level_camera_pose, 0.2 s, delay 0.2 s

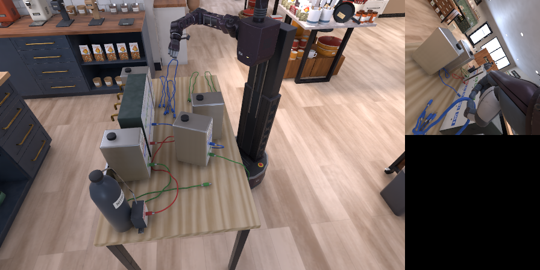R -170 631 1251, -22 95 -23, 10 -22 -97, 0, tips 14 27 91, 16 41 92, 6 38 53, -8 36 47, -18 35 43. Base. Camera 1830, 0 71 70, 100 0 0
R457658563478595477510478403000t500500500i500500500m500500500r500500500l500500500 B500500500

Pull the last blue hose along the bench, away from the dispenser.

R457671577479596483503483401000t501506497i501494496r500499500
